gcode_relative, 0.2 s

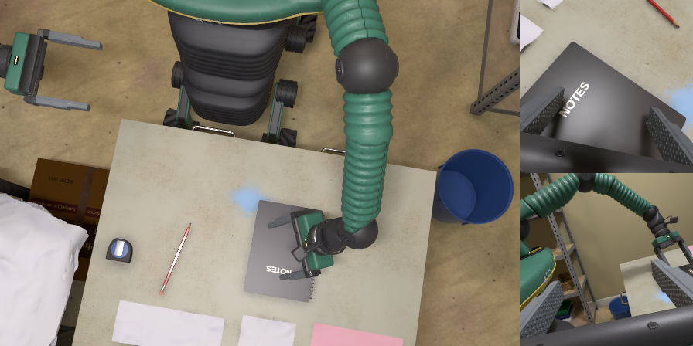R 378 -197 281, -2 100 -7, 100 2 -5, 110. L 630 226 54, 20 -49 -85, -92 -39 0, 104. Camera 680 186 1346, -16 -3 -99, -18 98 0

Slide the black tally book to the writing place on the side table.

T1 G91 G1 X0.1 Y0.0 Z0.0
T2 G91 G1 X0.4 Y0.2 Z0.3
